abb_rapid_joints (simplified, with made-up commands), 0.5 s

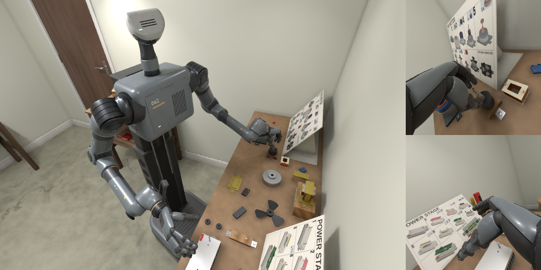R joints -38 14 2 121 -142 6 -137, 463 -240 211, 77 50 -39, 61 -76 22, 96, tips 17 -13 122, 29 106 123, 6 107 125, -18 107 121. L joints -15 31 -10 110 -19 -89 98, 413 464 101, 9 13 -99, -14 -98 -14, 36, tips 17 -21 124, 26 -73 124, 6 -73 125, -13 -40 67. Torso joints 779. Base. Camera 746 -434 897, -56 55 -62, 74 67 -7
T_ROB_R: MoveAbsJ [-37.6,14.0,2.4,121.1,-142.0,5.6,-137.0], v10, fine, tool0;
T_ROB_R: g_MoveTo 96.0;
T_ROB_R: Set_thumb [16.8,-12.7,121.9];
T_ROB_R: Set_index [29.1,106.0,123.5];
T_ROB_R: Set_middle [5.6,107.0,124.6];
T_ROB_R: Set_ring [-18.0,106.8,121.1];
T_ROB_L: MoveAbsJ [-15.4,30.5,-9.9,109.5,-18.5,-88.8,98.0], v10, fine, tool0;
T_ROB_L: g_MoveTo 35.9;
T_ROB_L: Set_thumb [16.8,-20.6,123.8];
T_ROB_L: Set_index [25.9,-72.9,124.5];
T_ROB_L: Set_middle [5.6,-73.2,124.6];
T_ROB_L: Set_ring [-13.1,-40.4,66.6];
Set_torso [779.1];
Set_base [0.0,0.0,0.0];

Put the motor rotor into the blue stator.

T_ROB_R: MoveAbsJ [-37.6,14.0,2.4,121.0,-142.0,5.5,-137.0], v10, fine, tool0;
T_ROB_R: Set_index [29.1,105.9,123.5];
T_ROB_L: MoveAbsJ [-15.0,30.3,-10.7,106.3,-19.0,-86.2,99.6], v40, fine, tool0;
T_ROB_L: g_MoveTo 36.1;
T_ROB_L: Set_thumb [16.9,-20.3,123.8];
T_ROB_L: Set_index [25.7,-72.9,124.5];
T_ROB_L: Set_middle [5.6,-73.3,124.7];
T_ROB_L: Set_ring [-13.2,-40.6,67.2];
